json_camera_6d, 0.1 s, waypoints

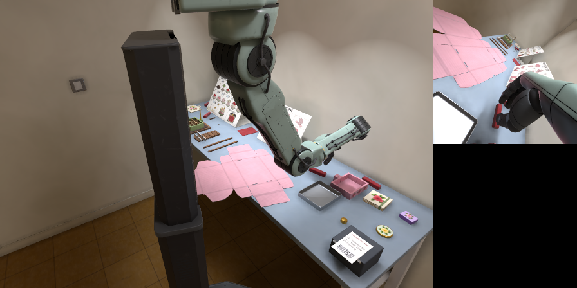R 496 73 1198, 14 80 58, -54 -43 72, 22, tips 20 35 149, 31 77 150, 8 77 150, -13 48 80. Base. Camera 824, -5 -86 -50
{"arm": {"position": [0.496, 0.073, 1.198], "rotation": [-0.828, 0.420, -0.373, -0.542, -0.427, 0.723], "gripper": 0.022, "thumb": [0.020, 0.035, 0.149], "index": [0.031, 0.077, 0.150], "middle": [0.008, 0.077, 0.150], "ring": [-0.013, 0.048, 0.080]}, "base": [0.000, 0.000, 0.000]}

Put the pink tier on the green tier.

{"arm": {"position": [0.523, 0.101, 1.198], "rotation": [-0.808, 0.507, -0.301, -0.536, -0.420, 0.733], "gripper": 0.023, "thumb": [0.020, 0.034, 0.149], "index": [0.031, 0.077, 0.150], "middle": [0.008, 0.077, 0.150], "ring": [-0.013, 0.048, 0.080]}, "base": [0.000, 0.000, 0.000]}
